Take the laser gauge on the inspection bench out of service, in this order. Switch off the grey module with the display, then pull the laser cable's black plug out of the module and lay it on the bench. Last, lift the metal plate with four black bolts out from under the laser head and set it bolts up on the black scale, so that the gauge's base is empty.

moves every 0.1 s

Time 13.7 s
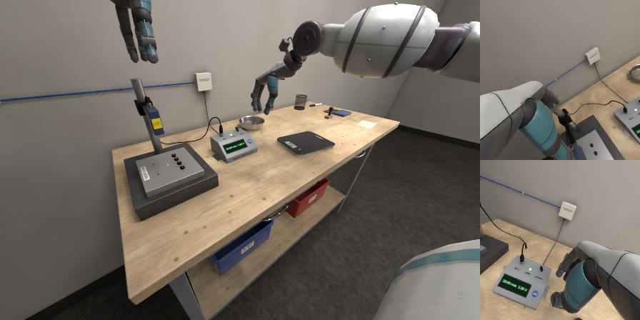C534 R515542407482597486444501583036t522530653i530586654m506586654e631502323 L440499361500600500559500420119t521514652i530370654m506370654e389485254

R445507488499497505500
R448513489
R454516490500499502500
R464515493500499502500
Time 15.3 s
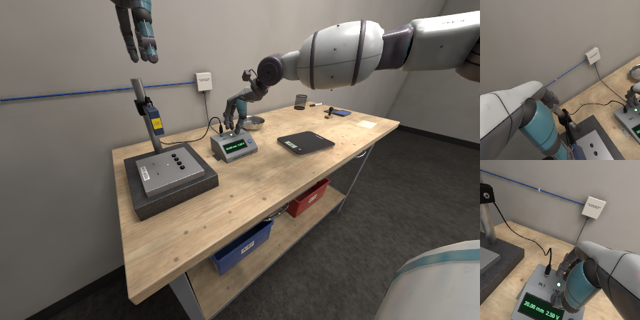C534 R489560402479597485441500581036t522530653i530586654m506586654e615492331 L440499361500600500559500420119t521514652i530370654m506370654e389485253

R507507506
R509503507
R509501507
R509501507
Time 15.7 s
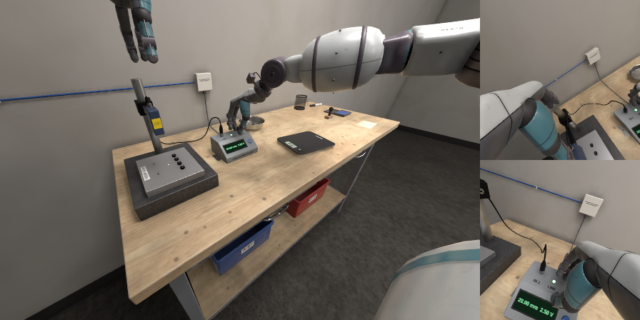C534 R492562405479597485441500581036t522530653i530586654m506586654e616495332 L440499361500600500559500420119t521514652i530370654m506370654e389485254

R506501505
hold
hold
hold
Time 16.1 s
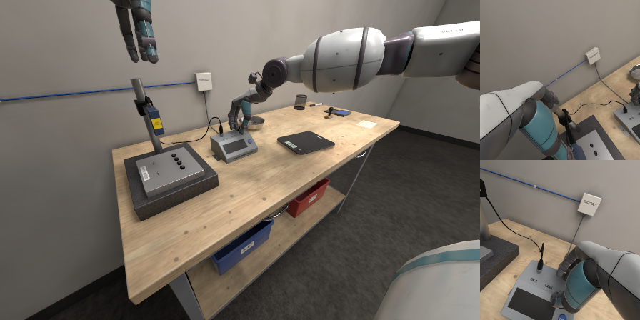C534 R493562405479597485441500581036t522530653i530586654m506586654e617495331 L440499361500600500559500420119t521514652i530370654m506370654e389485253

R498498501498500503500
R495497503496500506500
R492496504493500509500
R489494505491500511500
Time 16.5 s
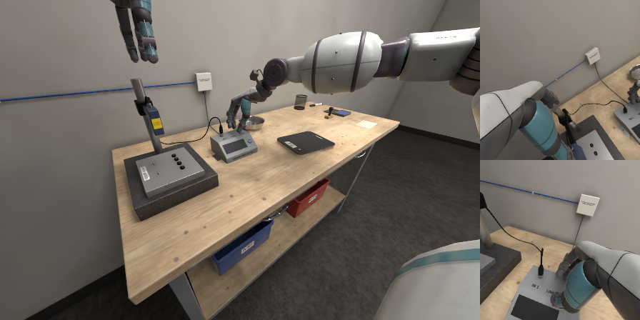C534 R490560406470593478441500581036t522530653i530586654m506586654e617498333 L440499361500600500559500420119t521514652i530370654m506370654e389485253

R487494504490500513500
R486495504491500514500
R486499500491500514500
R486503494492500512500
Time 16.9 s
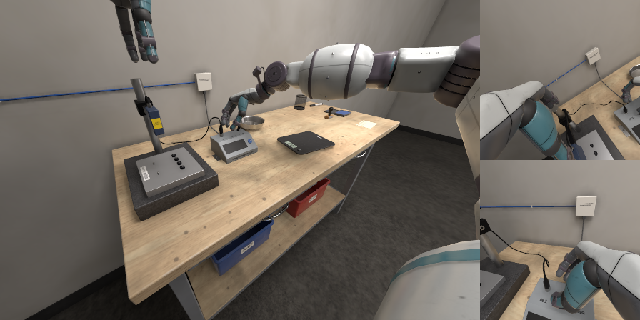C534 R485558406456584467440500580036t522530653i530586654m506586654e616505336 L440499361500600500559500420119t521514652i530370654m506370654e389485253

R486506491493501511500
R485507490493501510500
R487507491494500508500
R490506492496500506500
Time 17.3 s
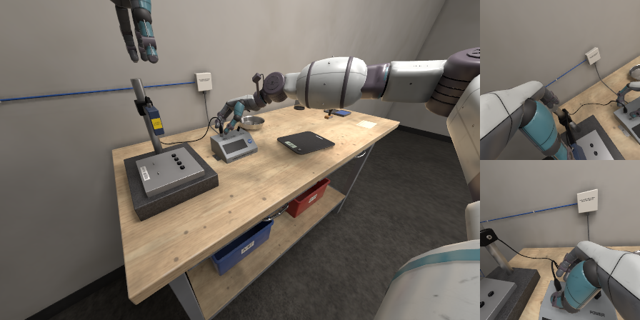C534 R478561402445573459441500580036t522530653i530586654m506586654e617511337 L440499361500600500559500420119t521514652i530370654m506370654e389485253

R495503496498500504500
R498501498
hold
hold
Rt500503499m500499500
